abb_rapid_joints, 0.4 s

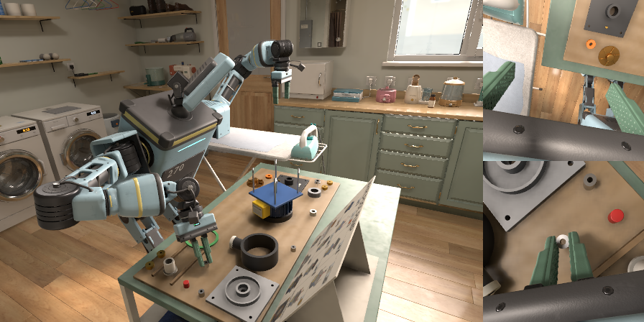R joints 134 68 -109 131 60 -83 -85, 476 -343 48, 43 -23 -87, -48 -88 0, 14. L joints 26 131 31 98 135 -103 27, 388 380 361, 0 0 -100, 0 -100 0, 110. Torso joints 359. Base. Camera 931 -845 633, -49 78 -39, 86 52 -5
T_ROB_R: MoveAbsJ [133.8,68.2,-109.1,131.5,60.0,-83.1,-84.9], vmax, fine, tool0;
T_ROB_R: g_MoveTo 14.0;
T_ROB_L: MoveAbsJ [26.1,130.9,31.0,97.9,135.2,-103.4,26.8], vmax, fine, tool0;
T_ROB_L: g_MoveTo 110.0;
Set_torso [359.5];
Set_base [0.0,0.0,0.0];

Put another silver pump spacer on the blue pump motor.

T_ROB_R: MoveAbsJ [141.5,59.6,-105.2,132.9,72.1,-86.3,-86.6], vmax, fine, tool0;
T_ROB_R: g_MoveTo 6.5;
T_ROB_L: MoveAbsJ [26.0,130.8,30.9,98.1,135.1,-103.2,26.8], vmax, fine, tool0;
Set_torso [360.8];
Set_base [-0.1,-0.2,0.0];
